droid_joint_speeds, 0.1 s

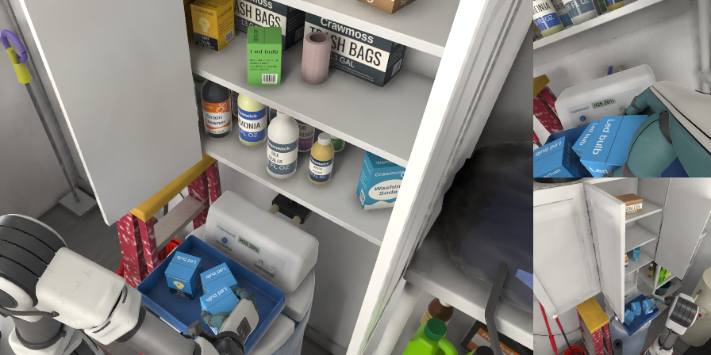R joints 94 7 22 136 64 70 -75, 545 -302 1069, 27 74 -61, 94 -35 0, 61, tips 14 7 124, 21 83 126, 4 83 126, -13 83 122. Camera 168 -639 1991, 59 36 -73, 53 -85 1

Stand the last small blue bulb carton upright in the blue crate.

[-0.05, 0.25, -0.04, 0.09, 0.05, -0.21, -0.28, 0.52, 0.000, 0.000, 0.000, 0.000, 0.000, 0.000, 0.000, 0.000, 0.000, 0.000, 0.000, 0.000]
